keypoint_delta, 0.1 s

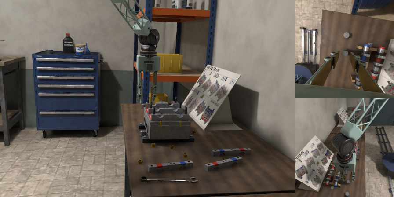R 6 350 1461, 0 100 0, 99 0 13, 48. Base. Camera 427, 1 23 97, 100 -3 0

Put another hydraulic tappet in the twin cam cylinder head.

R502510499
